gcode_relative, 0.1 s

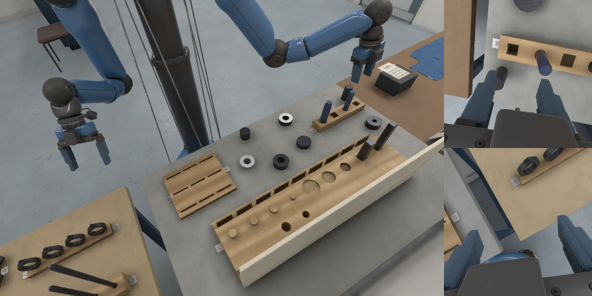R 416 -261 205, 50 0 -87, 0 -100 0, 94. L 213 720 176, 6 11 -99, 34 -94 -8, 51. Base. Camera 886 148 760, -62 0 -79, 15 98 -11

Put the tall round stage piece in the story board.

T2 G91 G1 X-17.7 Y5.7 Z-13.9 A-1.4 B1.1 C0.2 S50.8
